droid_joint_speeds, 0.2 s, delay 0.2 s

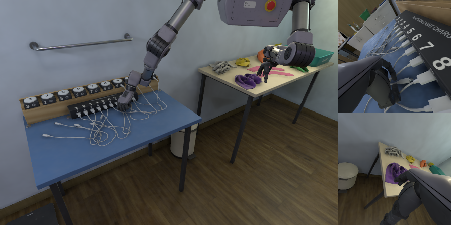R joints -52 -8 136 0 -47 -8, 190 -250 205, 0 0 -100, 100 0 0, 96, tips 15 -12 123, 26 105 124, 5 106 125, -16 106 122, -40 102 103. L joints -31 35 64 19 -60 136, 19 633 12, 5 -10 -99, 75 -65 10, 2, tips 16 -34 107, 22 -58 109, 5 -44 74, -11 -40 65, -27 -38 58. Torso joints 641. Base. Camera -1060 369 695, 84 -1 -54, 1 -100 4

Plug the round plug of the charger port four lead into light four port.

[0.00, 0.00, 0.00, 0.00, 0.00, 0.00, 0.00, 0.000, 0.000, 0.000, 0.000, 0.000, 0.000, 0.000, 0.000, 0.000, 0.000, 0.000, 0.000, 0.000, 0.000, 0.000, 0.08, -0.02, -0.18, 0.00, 0.10, -0.08, 0.96, 0.000, 0.000, 0.000, 0.000, 0.000, 0.000, 0.000, 0.000, 0.000, 0.000, 0.000, 0.000, 0.000, 0.000, 0.000, 0.000, 0.000, 0.000, 0.00]
